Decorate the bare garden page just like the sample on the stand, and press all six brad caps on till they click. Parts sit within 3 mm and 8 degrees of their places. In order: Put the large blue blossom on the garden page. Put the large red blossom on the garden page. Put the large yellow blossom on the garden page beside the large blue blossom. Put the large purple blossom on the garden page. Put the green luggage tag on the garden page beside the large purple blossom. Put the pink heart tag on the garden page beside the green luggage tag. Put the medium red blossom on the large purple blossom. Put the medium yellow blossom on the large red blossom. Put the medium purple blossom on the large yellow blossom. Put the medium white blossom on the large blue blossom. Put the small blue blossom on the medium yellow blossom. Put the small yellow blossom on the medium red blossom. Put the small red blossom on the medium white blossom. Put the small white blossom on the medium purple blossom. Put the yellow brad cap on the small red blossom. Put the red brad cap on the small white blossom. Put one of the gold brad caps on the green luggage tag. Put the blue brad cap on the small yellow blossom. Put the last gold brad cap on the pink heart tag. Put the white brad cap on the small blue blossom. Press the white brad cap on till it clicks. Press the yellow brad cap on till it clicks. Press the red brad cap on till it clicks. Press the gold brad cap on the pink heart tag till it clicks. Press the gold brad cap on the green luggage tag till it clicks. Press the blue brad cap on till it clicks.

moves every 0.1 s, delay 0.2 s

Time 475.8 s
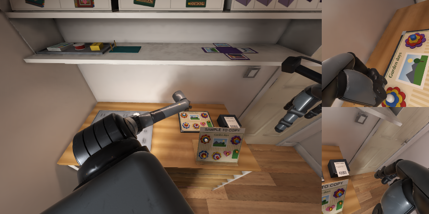C545 R589561299499600500580501559096t517487622i529606623m506607625r482607621e608531205 L549659404500600500439500420000t535446588i524451624m506455582r487459581e464609327 E554544

L500500500500501500500t492503496m500500498
L500501500502505497500t492503495i501491503e492497501
L499502500504510495500t492504496i501491503
L498503500504513494500t493504495i501491504
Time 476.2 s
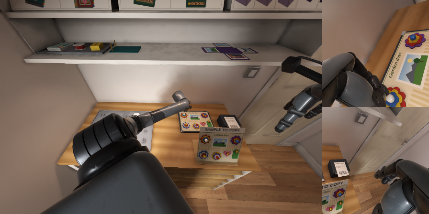C545 R589561299499600500580501559096t517487622i529606623m506607625r482607621e608531205 L549659404501600501438501421000t534453586i523462620m506456575r487460567e464609327 E554544

L498502500505515493500t493504496i501490505
L498503499505515492500t496502497i500496502
L499503499504515492500t498501498
L499503500504515493500t497500498
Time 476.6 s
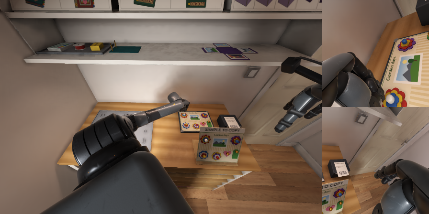C545 R589561299499600500580501559096t517487622i529606623m506607625r482607621e608531205 L549661404511599507424512436000t528457582i523454623m506456575r487460567e458607327 E554544

L499502500505515493500i500499500
L499502500505514493500
L499503500504514493500t499499499i500499501
L499504500504513493500
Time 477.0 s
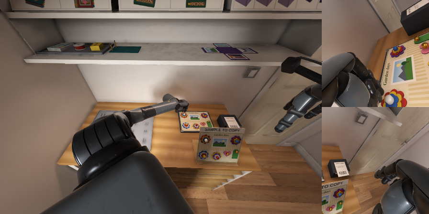C545 R589561299499600500580501559096t517487622i529606623m506607625r482607621e608531205 L549662404523597510414525456000t525457581i523453623m506456575r487460567e453603330 E554544

L500504500504511494500
L500503499t499499500i500501500
L500501499500502499500
hold
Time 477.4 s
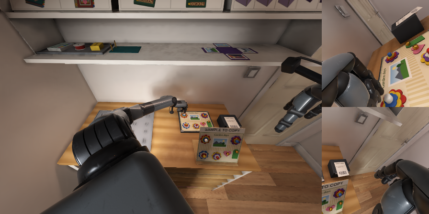C545 R589561299499600500580501559096t517487622i529606623m506607625r482607621e608531205 L549664404533594510410535473000t524456581i524452624m506456575r487460567e453600332 E554544

hold
L499503499
L498507499
L498508499
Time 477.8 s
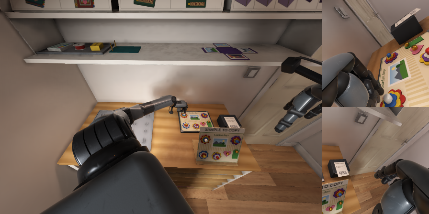C545 R589561299499600500580501559096t517487622i529606623m506607625r482607621e608531205 L549664404534594510410535474000t523456581i524452624m506456575r487460567e454601332 E554544

L499507499
L498508500
L497510499
L497511499
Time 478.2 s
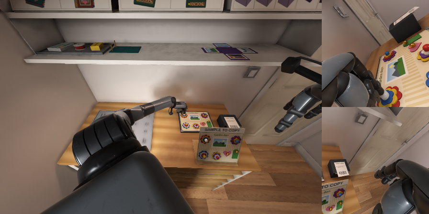C545 R589561299499600500580501559096t517487622i529606623m506607625r482607621e608531206 L548666404534593510410535474000t523456581i524452624m506456575r487460567e455602332 E554544

L497511499i500502499
Li500503499
hold
hold
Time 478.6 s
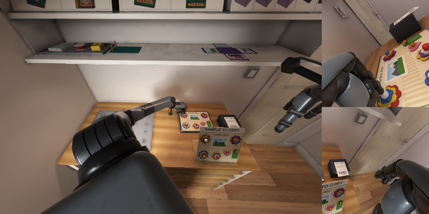C545 R589561299499600500580501559096t517487622i529606623m506607625r482607621e609531206 L548667405535593510410536474000t523456581i524451624m506456575r487460567e455602332 E554544

Li500504498
L498509498i500505498
L498500492499502502500
L499490484499505502500
L500486473500507501500i499506498e478491499
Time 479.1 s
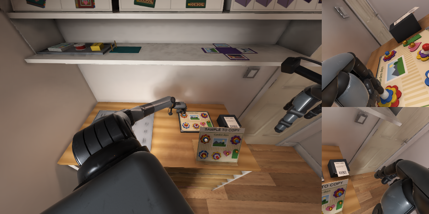C545 R589561299499600500580501559096t517487622i529606623m506607625r482607621e609531206 L548667404535593510410536474000t523456581i524450625m506456575r487460567e455602331 E554544

L502487462501509500500i500501500e477492496
L503494457501510500500i500498501e481496494
L503499460500510500500
L503504469499508500500
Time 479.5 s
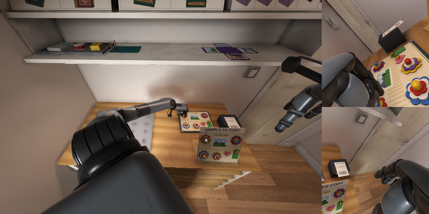C545 R590561299499600500580501559096t517487622i529606623m506607625r482607621e609531205 L548662390534594506407534485000t523456581i523453624m506456575r487460567e446599330 E554544

L502506479499505500500
L501504489
L500501496
hold
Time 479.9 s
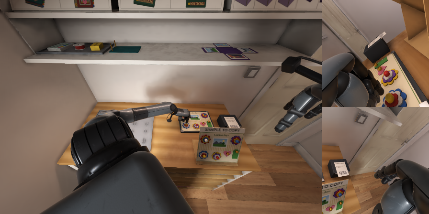C545 R589561299499600500580501559096t517487622i529606623m506607625r482607621e608531205 L549664377534594503406534494000t523456581i524452624m506456575r487460567e441599327 E554544

hold
L498500500
L496502500
L496504500
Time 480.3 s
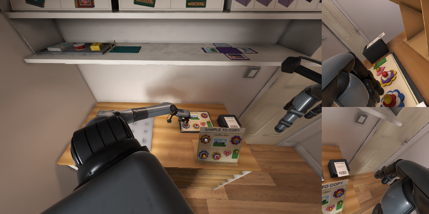C545 R589561299499600500580501559096t517487622i529606623m506607625r482607621e608531205 L549664377534594502406534494000t523456581i524452624m506456575r487460567e441599327 E554544

L497506500
L498507500
L499508500
L499506500
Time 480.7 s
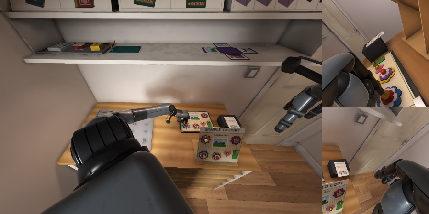C545 R589561299499600500580501559096t517487622i529606623m506607625r482607621e609531205 L547666377534594502406534494000t523456581i524452624m506456575r487460567e441600326 E554544

L497506500
hold
Li500502499
hold
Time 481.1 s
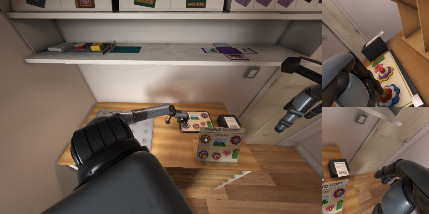C545 R590561299499600500580501559096t517487622i529606623m506607625r482607621e609531206 L547667377535594503406535494000t523456581i524451624m506456575r487460567e441601326 E554544

L499505500i500503499
Li500501500
L499504500i500502499
L501500500i500504498
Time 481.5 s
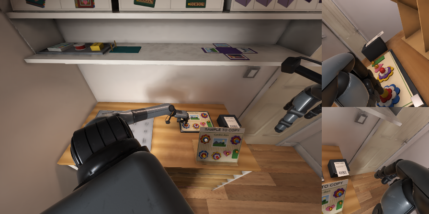C545 R589561299499600500580501559096t517487622i529606623m506607625r482607621e608531206 L547667377535594502407535494000t523456581i524451624m506456575r487460567e441601326 E554544

L503495500
L503490500i500502499
L501488500i500499500
L500492499
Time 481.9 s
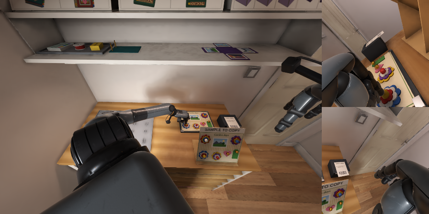C545 R589561299499600500580501559096t517487622i529606623m506607625r482607621e608531205 L547666377534594502406534494000t523457581i523454623m506456575r487460567e441600326 E554544

Li500498501
hold
Li500499500
L502500500i500501500
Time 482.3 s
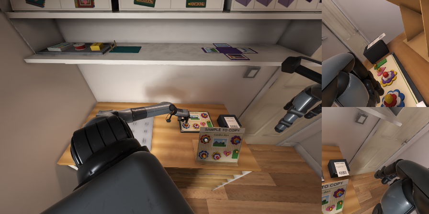C545 R589561299499600500580501559096t517487622i529606623m506607625r482607621e609531205 L548663377534594502406534494000t523456581i524452624m506456575r487460567e440599327 E554544

L514498499500501500500
L527497498
L536498498
L539501497500501500500
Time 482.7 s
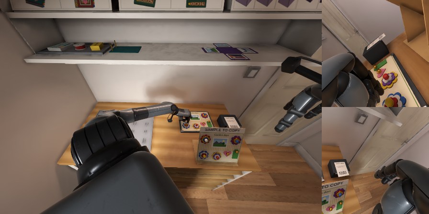C545 R590561299499600500580501559096t517487622i529606623m506607625r482607621e609531205 L552663377534594502406534495000t523456581i524453624m506456575r487460567e442599328 E554544

L532504497
L523506498i500501500
L511504499
hold
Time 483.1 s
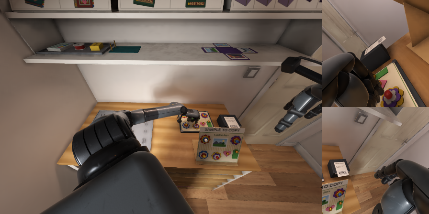C545 R589561299499600500580501559096t517487622i529606623m506607625r482607621e608531205 L566664376534594501406534496000t523456581i524453624m506456575r487460567e453603330 E554544

hold
hold
L500503500
L499507500
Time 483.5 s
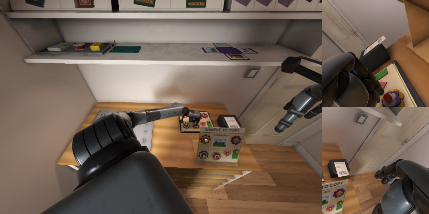C545 R589561299499600500580501559096t517487622i529606623m506607625r482607621e609531205 L568664376534594502406534495000t523456581i523453624m506456575r487460567e457604330 E554544

L499508500
L498507500
L498507500
L498510499
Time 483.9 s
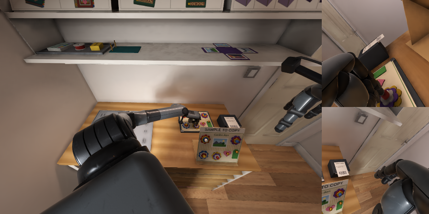C545 R589561299499600500580501559096t517487622i529606623m506607625r482607621e608531205 L568667376535594502406535496000t523456581i523453624m506456575r487460567e457604330 E554544

L497511499
L497511499
L497511499
hold
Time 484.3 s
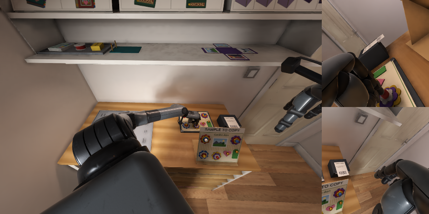C545 R590561299499600500580501559096t517487622i529606623m506607625r482607621e609531206 L568667377536593502407536496000t523456581i524451624m506456575r487460567e458605330 E554544

hold
L505499502i500503499
L514490505
L527488510i500503499
L534494511i500501500
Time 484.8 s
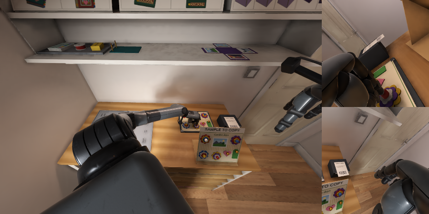C545 R590561299499600500580501559096t517487622i529606623m506607625r482607621e609531206 L568667376535594502406535496000t523456581i524452624m506456575r487460567e458605330 E554544

L531501510
L522506507
L511505503
hold
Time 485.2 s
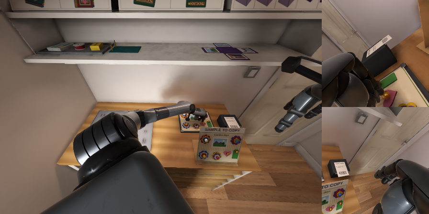C545 R589561299499600500580501559096t517487622i529606623m506607625r482607621e608531205 L580664381534594502406534495000t523456581i523453624m506456575r487460567e471604332 E554544

L499500501
hold
hold
L500503500
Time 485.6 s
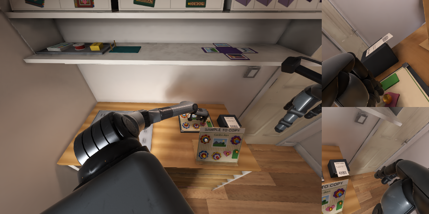C545 R589561299499600500580501559096t517487622i529606623m506607625r482607621e608531205 L583666382534594502406534495000t523456581i523453624m506456575r487460567e475604332 E554544

L499506500
L499507500
L499507500
L499508500
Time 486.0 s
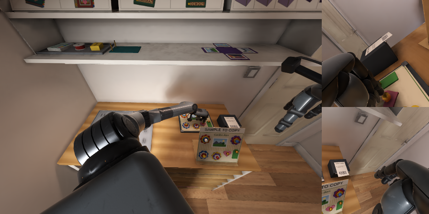C545 R589561299499600500580501559096t517487622i529606623m506607625r482607621e608531205 L583667382534594502406534495000t523456581i523453624m506456575r487460567e475604332 E554544

L498510500
L497511499
L497511499
Li500501500
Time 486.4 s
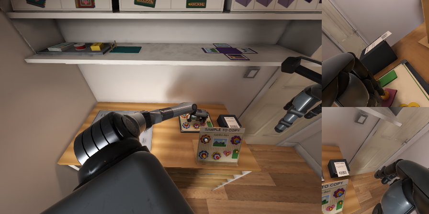C545 R590561299499600500580501559096t517487622i529606623m506607625r482607621e609531206 L583668383535594502407535495000t523456581i523453624m506456575r487460567e477605332 E554544

hold
hold
L502499501499499502500i500502499
L507489502499497502500i500503499
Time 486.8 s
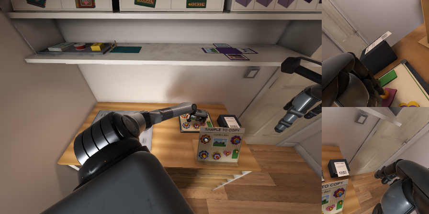C545 R590561299499600500580501559096t517487622i529606623m506607625r482607621e609531206 L583668383536593503407536495000t523456581i524451624m506456575r487460567e477605332 E554544

L520486506500494500500
L529490507501492500500i500501500
L528497505501493500500i500501500
L520503504500495500500i500501500
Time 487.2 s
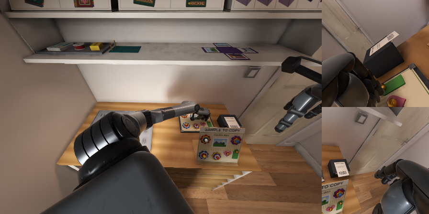C545 R590561299499600500580501559096t517487622i529606623m506607625r482607621e608531205 L588664384535594504407535489000t523456581i523453624m506456575r487460567e477604332 E554544

L510504503500497500500
L503502502
hold
hold
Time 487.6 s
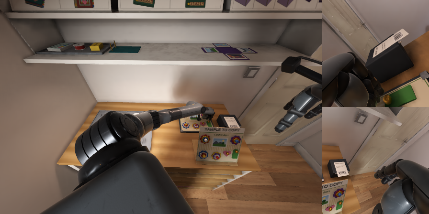C545 R589561299499600500580501559096t517487622i529606623m506607625r482607621e608531205 L595665386534594506408535483000t523456581i523453624m506456575r487460567e487603331 E554544

hold
hold
L499504500
L498508500
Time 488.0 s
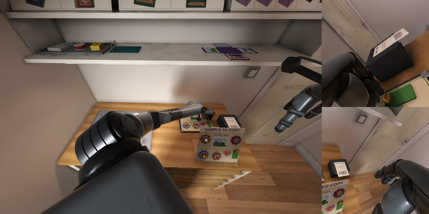C545 R589561299499600500580501559096t517487622i529606623m506607625r482607621e608531205 L595665386534594506408535483000t523456581i523453624m506456575r487460567e487604331 E554544

L498508500
L499507499
L499508499
L498511499
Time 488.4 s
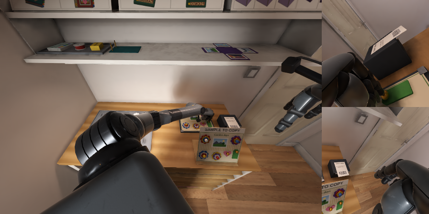C545 R589561299499600500580501559096t517487622i529606623m506607625r482607621e608531205 L595668386534594506408535483000t523456581i523453624m506456575r487460567e488604330 E554544

L497511500
L497511499
Li500501500
hold
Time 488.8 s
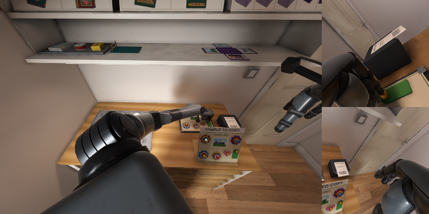C545 R590561299499600500580501559096t517487622i529606623m506607625r482607621e609531206 L595668387536593507408536483000t523456581i524452624m506456575r487460567e489604331 E554544

L498512499
L498512499i500502499
L498510500500499502500i500503499
L498502501500496503500e492501502
L497494503499492502500
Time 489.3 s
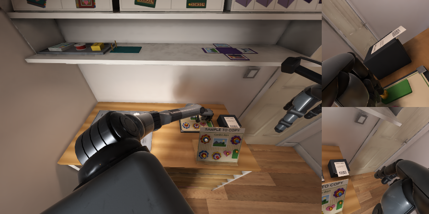C545 R590561299499600500580501559096t517487622i529606623m506607625r482607621e609531206 L595668387536593507408536483000t523456581i524451624m506456575r487460567e489604331 E554544

L498487507500487501500i500505498
L499484509500484500500i500502499
L498488511500482500500i500499500
L497493514501481500500i500498501
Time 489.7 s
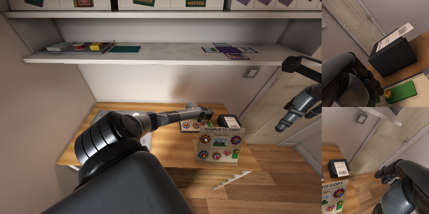C545 R589561299499600500580501559096t517487622i529606623m506607625r482607621e608531205 L593665387533594510410534472000t523456581i523453624m506456575r487460567e484606328 E554544

L497498516501482500500i500501500
L497501517500482501500i500501500
L497502517500482501500i500501500
L497503515501482501500
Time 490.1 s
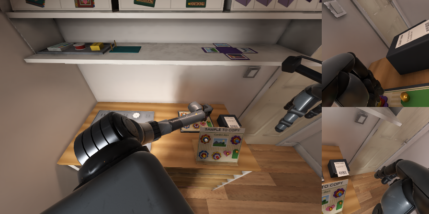C545 R589561299499600500580501559096t517487622i529606623m506607625r482607621e608531206 L592661394530594518421535449000t523456581i524452624m506456575r487460567e488613320 E554544

L498504513501484501500
L499505512501486500500
L499504507501492500500
L500502502
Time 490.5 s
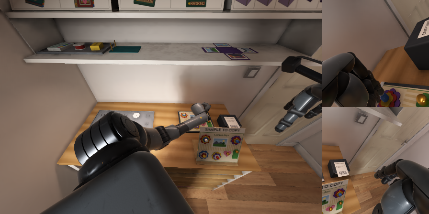C545 R589561299499600500580501559096t517487622i529606623m506607625r482607621e608531205 L591662401523594525437534431000t523456581i524453624m506456575r487460567e499614313 E554544

L500500501500499500500
hold
hold
L501502499e497498504
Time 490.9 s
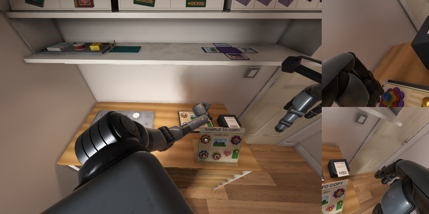C545 R589561299499600500580501559096t517487622i529606623m506607625r482607621e608531205 L591663403522594527442535426000t523456581i523453624m506456575r487460567e502613312 E554544

L502505499e498497505
L500506500e499498504
L500506499e499500503
L499508499
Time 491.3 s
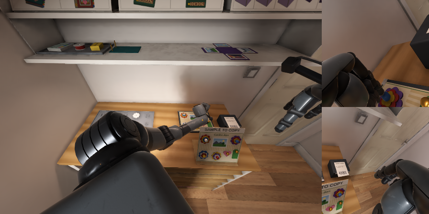C545 R589561299499600500580501559096t517487622i529606623m506607625r482607621e608531205 L591664403521594527442535426000t523456581i523453624m506456575r487460567e502612313 E554544

L498510498
L497510497
L497510498
hold
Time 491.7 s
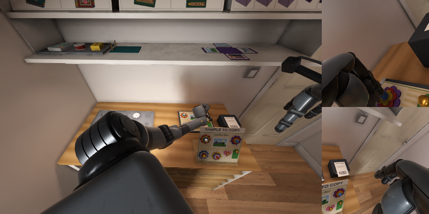C545 R590561299499600500580501559096t517487622i529606623m506607625r482607621e609531206 L592666403522593528442536426000t523456581i524452624m506456575r487460567e502612314 E554544

hold
Li500503499
hold
L498507499i500504499
L498495499498500502500i500505498
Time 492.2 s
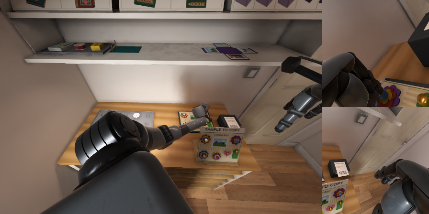C545 R590561299499600500580501559096t517487622i529606623m506607625r482607621e609531206 L591666403523593528443536426000t523456581i524451625m506456575r487460567e502612314 E554544

L498480500
L498463501498500502500
L494454498496500503500i500499501
L484456493495500504500i500498501
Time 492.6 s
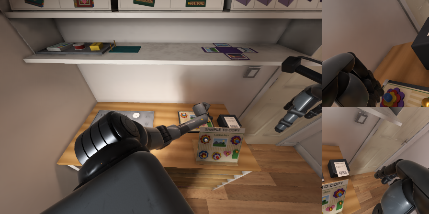C545 R589561299499600500580501559096t517487622i529606623m506607625r482607621e608531205 L590660402521594526442533426000t523456581i523455623m506456575r487460567e499613313 E554544

L472463489496500504500
L463477486496500503500
L457487484495500503500
L454495483495500504500
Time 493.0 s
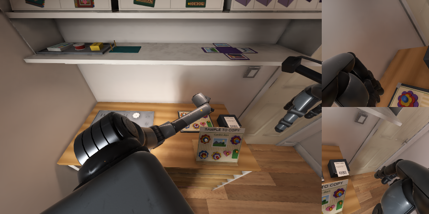C545 R589561299499600500580501559096t517487622i529606623m506607625r482607621e608531206 L582643398516596521441526424000t523456581i524452624m506456575r487460567e491615315 E554544

L453498482496500504500
L453500482496500504500
L454500482495500503500e463505488
L454500482495499503500
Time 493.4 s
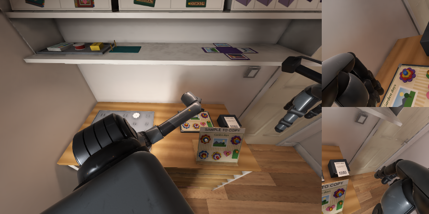C545 R589561299499600500580501559096t517487622i529606623m506607625r482607621e608531205 L562641390512598515440519423000t523456581i524452624m506456575r487460567e476621310 E554544

L454500482496499504500
L453500482496500504500
L454500481495500504500
L454500482495500504500
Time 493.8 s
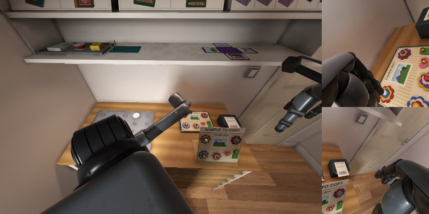C545 R589561299499600500580501559096t517487622i529606623m506607625r482607621e608531205 L542641381507599509439511421000t523456581i524452624m506456575r487460567e460622303 E554544

L455500483496500503500
L461500485496499503500
L469500488
L483500494498500501500
